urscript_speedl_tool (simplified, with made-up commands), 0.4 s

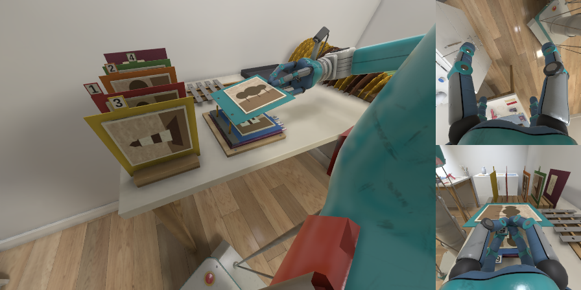R 142 162 368, -92 11 -38, -20 71 68, 1, tips 0 -8 123, 9 0 124, 0 7 123, -7 0 122. L -519 -99 -222, 0 100 -1, 71 1 71, 126, tips 0 73 123, 73 0 123, 0 -73 123, -73 0 123. Base. Head -45 46. Camera 248, 0 72 70, 100 0 0

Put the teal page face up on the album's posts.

right: speedl(in_tool([-0.006, 0.006, 0.002, 0.03, 0.04, -0.01]), a=5)
right: rq_move(255)
right: set_thumb([0.000, 0.000, 0.000])
right: set_index([0.000, 0.000, 0.000])
right: set_middle([0.000, 0.000, 0.000])
right: set_ring([0.000, 0.000, 0.000])
left: speedl(in_tool([0.000, 0.000, 0.000, 0.00, 0.00, 0.00]), a=5)
left: rq_move(0)
left: set_thumb([0.000, 0.000, 0.000])
left: set_index([0.000, 0.000, 0.000])
left: set_middle([0.000, 0.000, 0.000])
left: set_ring([0.000, 0.000, 0.000])
set_base([0.000, 0.000, 0.000])
set_head([0.00, 0.00])
